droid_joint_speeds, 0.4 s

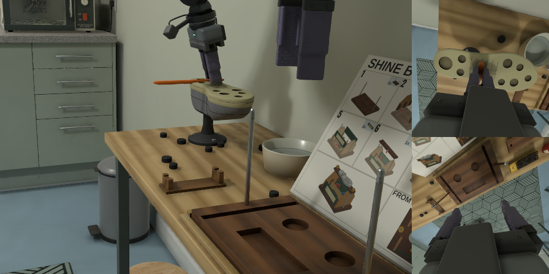R joints -20 6 -15 122 3 -101 13, 299 -180 291, 0 0 -100, 0 -100 0, 94. L joints -34 18 18 104 -37 -53 50, 262 419 174, 25 7 -97, 32 -95 1, 12. Torso joints 745. Base. Camera 137 -757 367, 9 96 -28, 100 -8 4

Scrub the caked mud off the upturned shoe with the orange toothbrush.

[0.00, 0.00, 0.00, 0.00, 0.00, 0.00, 0.00, 0.00, -0.01, 0.02, 0.10, -0.04, -0.10, 0.07, 0.02, 1.00, 0.000, 0.000, 0.000, 0.000]
